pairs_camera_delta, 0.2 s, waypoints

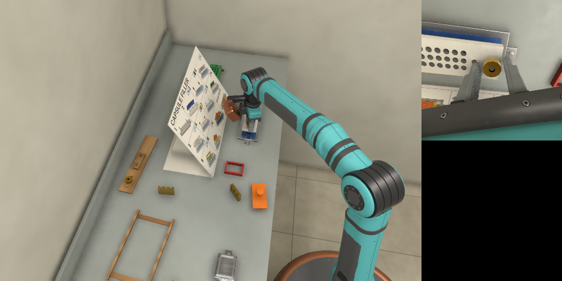R 152 -63 1498, 0 63 77, 16 76 -63, 34. Base. Camera 1185, 1 -64 -77

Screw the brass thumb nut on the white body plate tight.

position x=+0 y=+0 z=+0 rotation rx=+0.1 ry=-21.9 rz=-26.6 | base forward=+0 left=+0 turn_left=+0.0
